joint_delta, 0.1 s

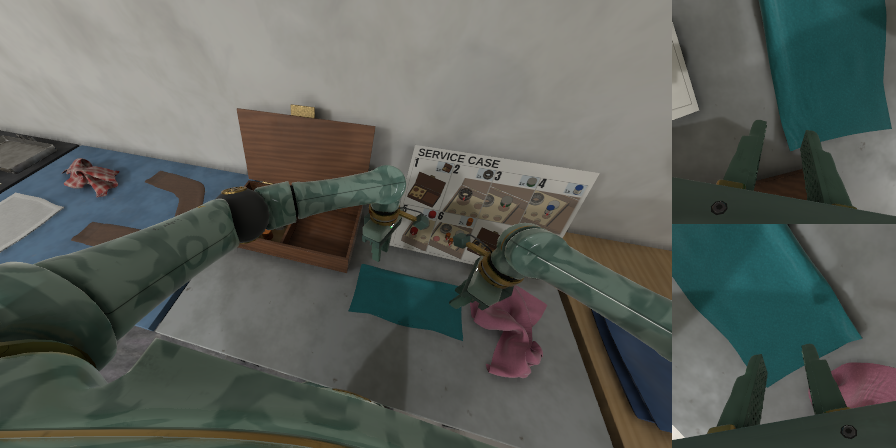R joints 52 50 -68 110 98 -97 19, 400 -211 79, -5 15 -99, 91 -40 -11, 32. L joints 68 4 -77 65 104 -104 -24, 476 -16 80, -16 -11 -98, -91 41 10, 32. Torso joints 359. Base. Head 14 52. Camera 132 19 609, 60 16 -78, 25 -97 0

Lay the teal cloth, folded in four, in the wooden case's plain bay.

R486518483585443505659500 L504481499497482494428500 B500500500 E500500
